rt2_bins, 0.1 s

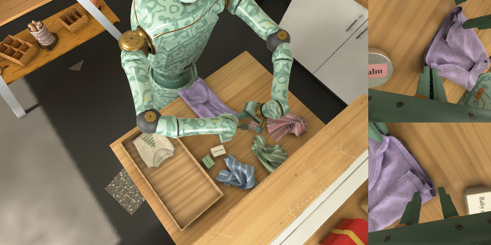R 552 -111 30, -12 13 -98, 92 -36 -16, 33. L 551 17 39, -45 -28 -85, -76 -37 53, 3. Base. Camera 699 -430 1011, -28 20 -94, 61 79 -1

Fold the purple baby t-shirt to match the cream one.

0 128 128 126 128 128 128 179 128 128 128 128 128 128 255 128 128 128
